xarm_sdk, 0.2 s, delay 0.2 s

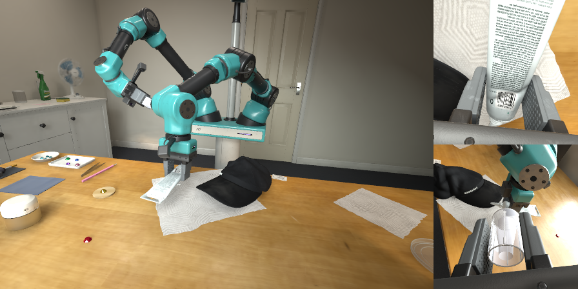R 660 -188 1004, 41 88 -25, 83 -24 51, 31. L 814 -1 822, 7 -1 -100, -9 -100 1, 42. Camera 1306 229 1089, -93 -22 -31, -24 97 4
right.set_servo_cartesian([659.7, -187.9, 1003.7, 116.3, -55.6, 132.8])
right.set_gripper_position(281)
left.set_servo_cartesian([814.0, -0.8, 821.8, 179.7, -4.1, -5.2])
left.set_gripper_position(378)

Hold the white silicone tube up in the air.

right.set_servo_cartesian([659.6, -187.9, 1003.6, 116.4, -55.6, 132.8])
right.set_gripper_position(246)
left.set_servo_cartesian([799.4, -0.4, 852.0, 178.2, -1.0, 10.2])
left.set_gripper_position(347)
